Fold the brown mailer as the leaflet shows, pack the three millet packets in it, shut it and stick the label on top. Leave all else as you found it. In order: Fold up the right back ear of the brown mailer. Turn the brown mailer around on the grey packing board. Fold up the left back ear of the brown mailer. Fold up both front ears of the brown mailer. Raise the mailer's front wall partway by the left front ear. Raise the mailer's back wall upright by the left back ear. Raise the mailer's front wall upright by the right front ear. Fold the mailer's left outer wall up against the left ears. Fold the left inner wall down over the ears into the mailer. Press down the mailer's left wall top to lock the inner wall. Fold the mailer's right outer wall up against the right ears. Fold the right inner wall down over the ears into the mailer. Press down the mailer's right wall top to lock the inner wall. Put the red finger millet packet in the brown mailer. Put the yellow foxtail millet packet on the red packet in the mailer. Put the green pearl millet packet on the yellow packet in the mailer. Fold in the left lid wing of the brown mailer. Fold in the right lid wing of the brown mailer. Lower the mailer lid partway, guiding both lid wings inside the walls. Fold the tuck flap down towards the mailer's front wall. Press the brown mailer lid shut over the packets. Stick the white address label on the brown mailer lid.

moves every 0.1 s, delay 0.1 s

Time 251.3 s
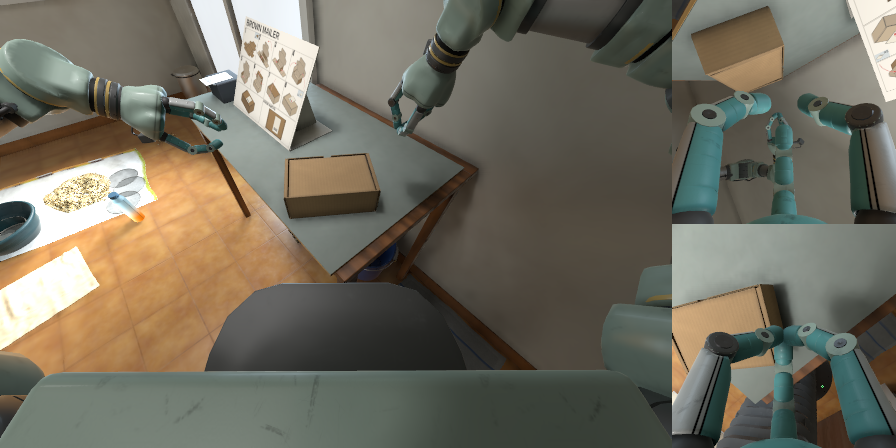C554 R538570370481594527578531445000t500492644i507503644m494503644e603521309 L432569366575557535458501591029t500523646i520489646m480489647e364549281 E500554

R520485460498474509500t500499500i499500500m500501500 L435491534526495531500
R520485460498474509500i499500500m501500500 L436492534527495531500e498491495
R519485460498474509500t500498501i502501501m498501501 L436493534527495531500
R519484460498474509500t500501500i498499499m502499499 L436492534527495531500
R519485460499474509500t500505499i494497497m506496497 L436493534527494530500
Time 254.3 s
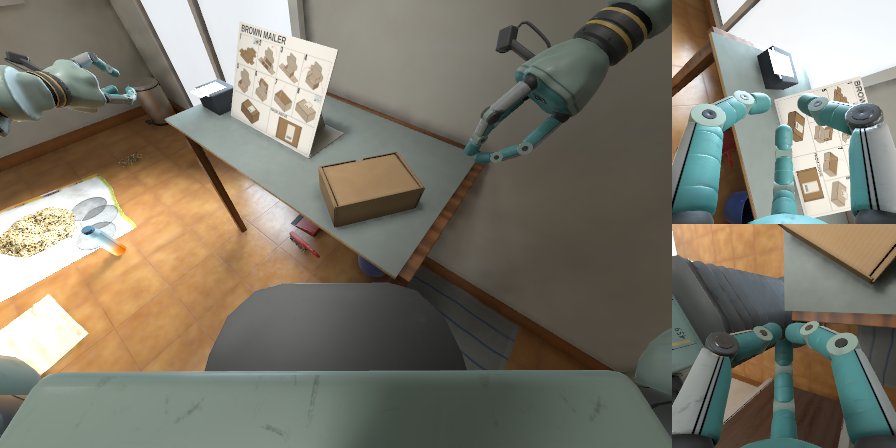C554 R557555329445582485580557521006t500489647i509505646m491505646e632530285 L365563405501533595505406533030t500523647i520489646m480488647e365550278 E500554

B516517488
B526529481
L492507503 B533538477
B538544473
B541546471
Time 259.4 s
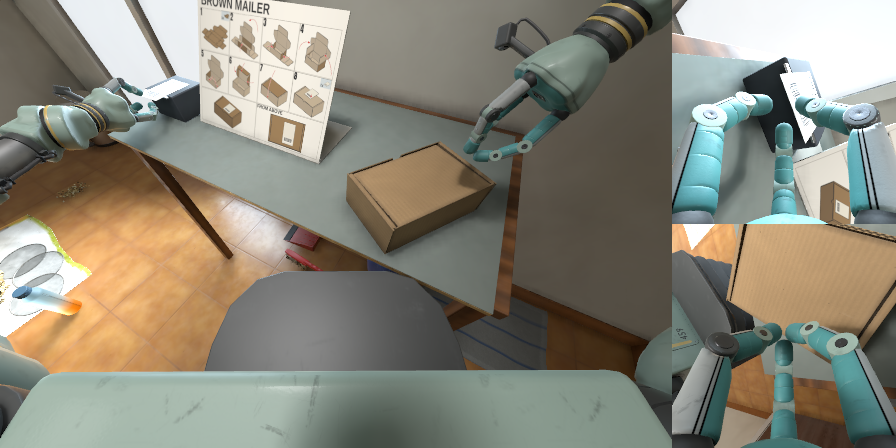C554 R556555329445582485579557521006t500489647i509505646m491505646e629529285 L366576412504524597501403524025t500521646i518490646m483490646e367559285 E500554

L504496505m503502501
Lt500495500i496502500m504503500
Lt500494500i495503500m505503500
Lt500494500m505503500
Lt500494500i496503500m505503500
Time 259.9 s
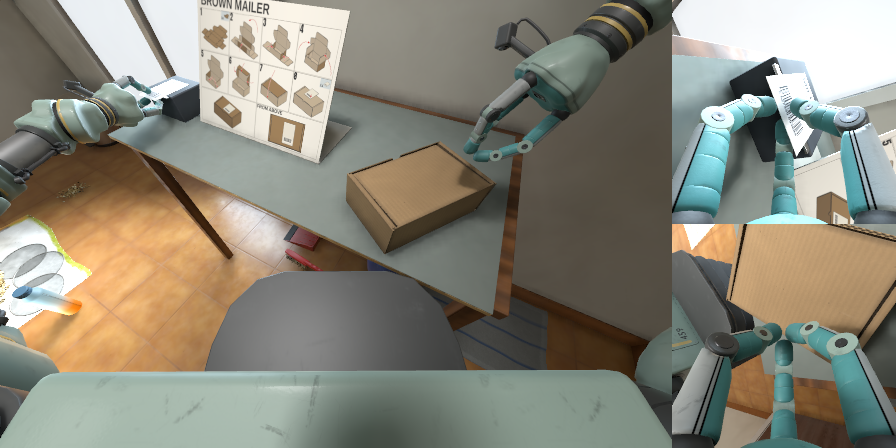C554 R556555329445582485579557521006t500489647i509505646m491505646e629529285 L369575417504524597501403524013t500514647i514492647m488493647e369559289 E500554

Lt500494500i495503500m506503500
Lt500498500i495503500m506503500
Lt500500499i495503500m505503499
Lt500498498m503502498
Lt500493497i495503496m506504495
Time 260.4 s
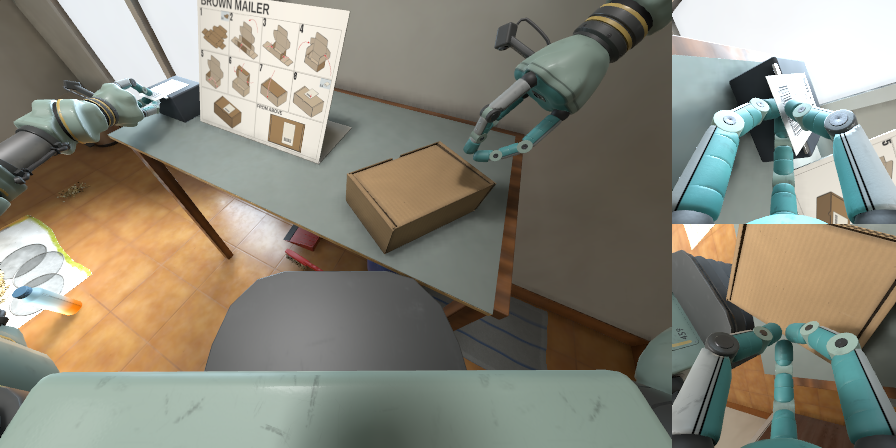C554 R556555329445582485579557521006t500489647i509505646m491505646e629529285 L369575417504524597501403524002t500510648i508495648m494496648e369559289 E500554

Lt500489496i491505494m510506493
Lt500488495i489506492m513508492
L501497497
L500491496
L499482494499500501500
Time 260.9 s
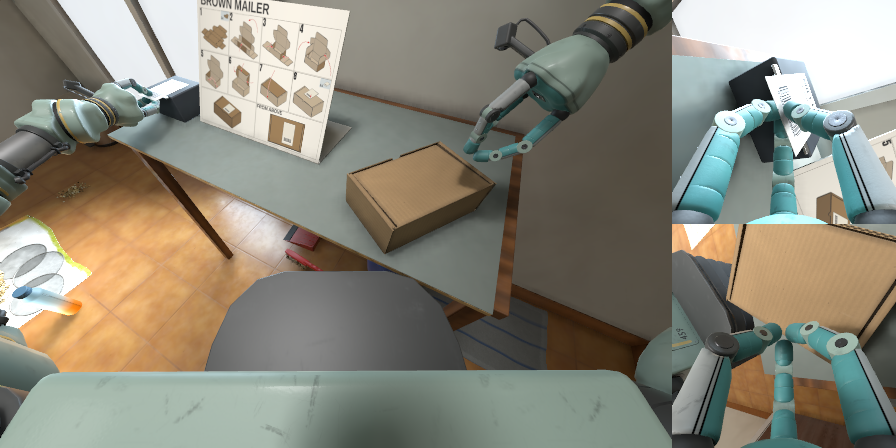C554 R556555329445582485579557521006t500489647i509505646m491505646e629529285 L369575417504524597501403524000t500508647i507495647m495496647e369559289 E500554

R501499499 L497472491498500501500
L496463488497500502500
L496460488495500503500
L496461488494500504500
L497467490495500503500
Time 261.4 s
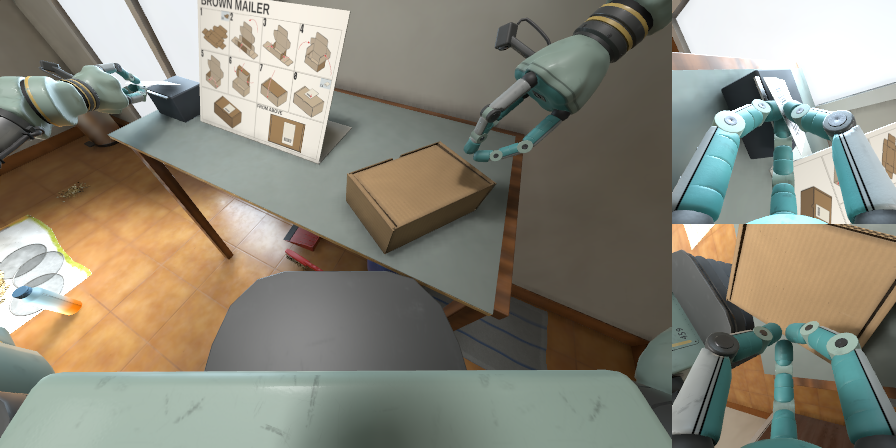C554 R556555329445582485579557521006t500489647i509505646m491505646e629529285 L367565414503527596503404527000t500508647i506496646m495496647e368553287 E500554

L498475492496500502500
L499484495
hold
hold
hold
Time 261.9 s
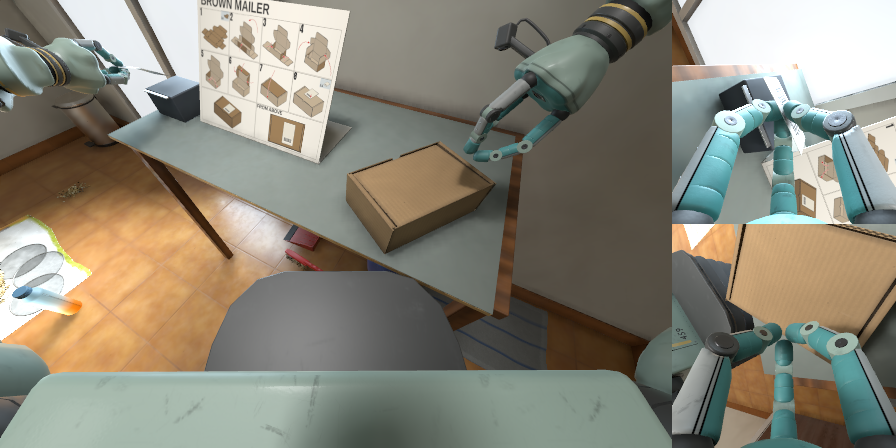C554 R556555330445582485579557521006t500489647i509505646m491505646e629529285 L366555411502533594506406533000t500508647i506496646m495496647e367547286 E500554

L513496490500506501500
L526494480500513501500
L541492467500521501500
L551490459500527501500
L558489455500531502500
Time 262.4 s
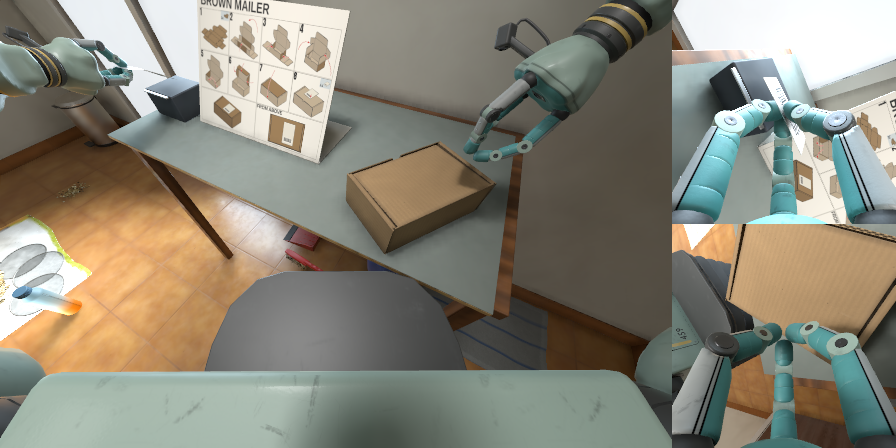C554 R556555329445582485579557521006t500489647i509505646m491505646e629529285 L373554406513533593510406532000t500508647i506496646m495496647e365548282 E500554

L562488454500532502500e492500482
L563488454500533502500
L563488453500533502500
L562488453501533502500
L562488454501533501500
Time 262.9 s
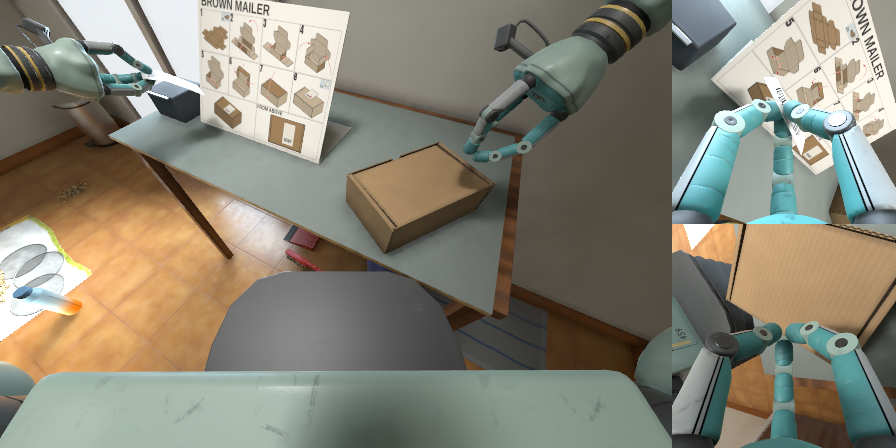C554 R556555330445582485579557521006t500489647i509505646m491505646e629530285 L399550387552534578526406524000t500508647i506496646m495496647e360549273 E500554

L562488455500533501500
L563489455500532501500
L565490457500532502500
L567492460500531502500
L569494466500530502500e516496531
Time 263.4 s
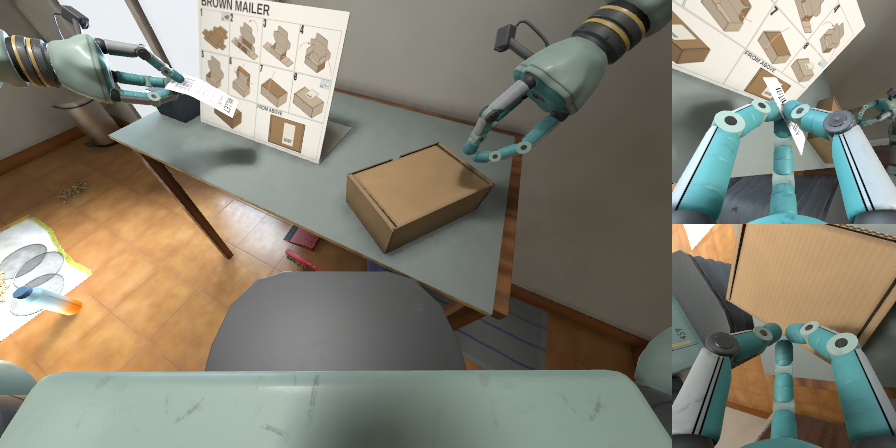C554 R556555330445582485579557521006t500489647i509505646m491505646e629530285 L427546367581535547536407508000t500508647i506496646m495496647e361549275 E500554

R500499499 L571497471500528501500
L574499475500527501500
L575501478500526501500
L576501479500525502500
L576502480500525502500
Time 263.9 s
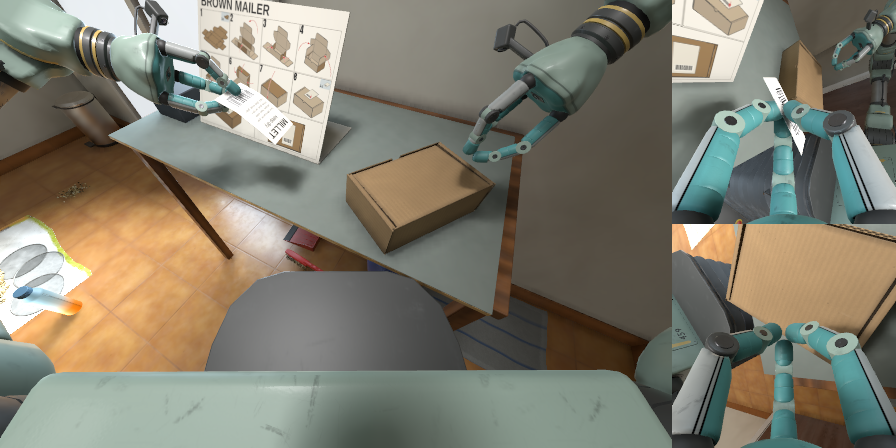C554 R556555330445582485579557521006t500489647i509505646m491505646e629530285 L458545354592537510538408492000t500508647i506496646m495496647e370548291 E500554

L576501480500524502500
L576502481500524501500e555495550
L576502481500524501500
L576502480500525501500
L576502480500525501500
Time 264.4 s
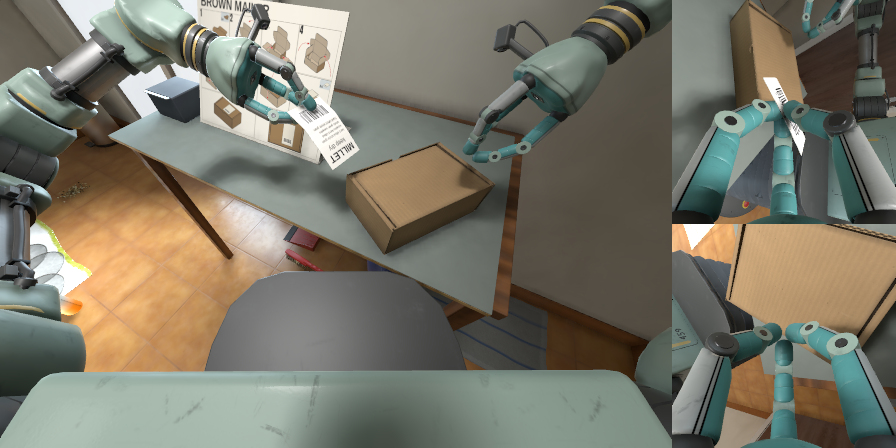C554 R556556329445582485579557521006t500489647i509505646m491505646e629530285 L490547345589540476535409479000t500508647i506496646m495496647e391547312 E500554

L576503481501524501500
L575510485501521501500
L571517489501518501500
L555522496501512501500
L537523501501506501500
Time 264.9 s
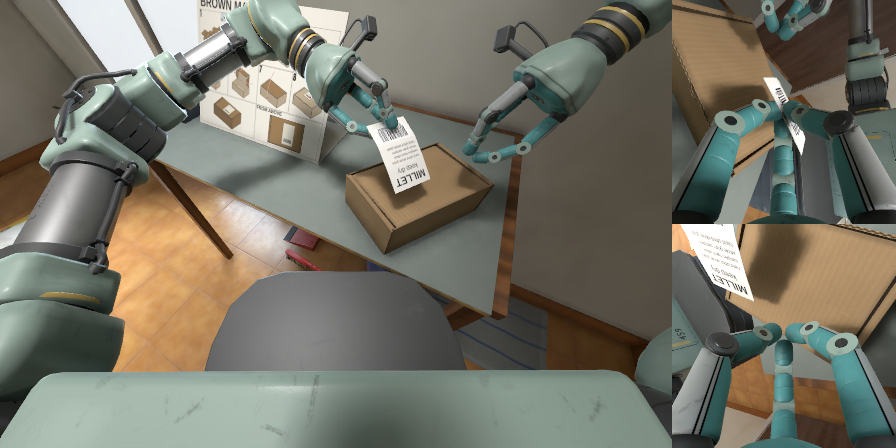C554 R556556329445582485579557521006t500489647i509505646m491505646e629530285 L522551337574542448528410467000t500508647i506496646m495496647e424545327 E500554

L517516503
L506508501501500500500
hold
hold
hold
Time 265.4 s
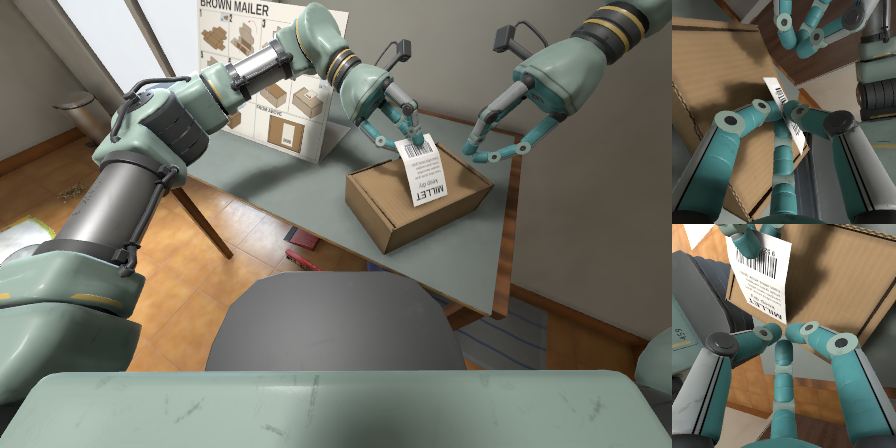C554 R555556329445582485579557521006t500489647i509505646m491505646e629530285 L532557338571543444526410465000t500508647i506496646m495496647e435547329 E500554

hold
hold
L498498499
L497498499
L496498499
hold
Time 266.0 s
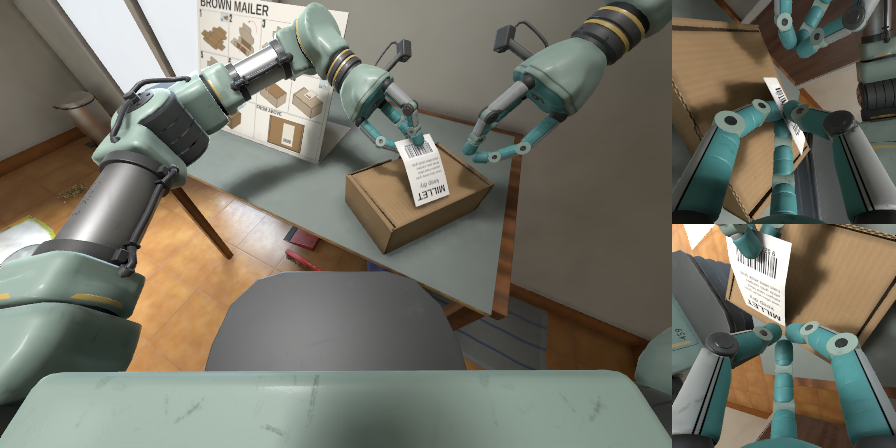C554 R555556329445582485579557521006t500489647i509505646m491505646e629530285 L532557338571543444527410465000t500508647i506496646m495496647e435547329 E500554

hold
hold
L498505501502500501500
L497511503504500502500
L495520506507500503500
